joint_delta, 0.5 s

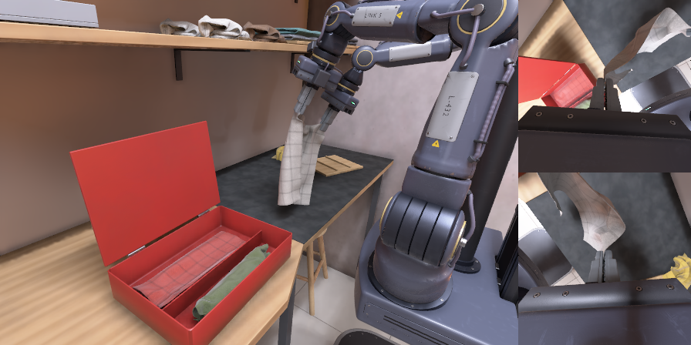R joints 39 -8 58 111 -9 56 -41, 393 -136 261, 37 19 -91, 83 -50 23, 2. L joints 83 -32 109 84 -3 77 -18, 402 20 338, 37 10 -92, -65 -68 -33, 2. Torso joints 442. Base. Camera 56 736 471, 51 -77 -38, -83 -56 2

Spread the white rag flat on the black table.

R484485497458433590397502 L495524539527445505338498 B500500500
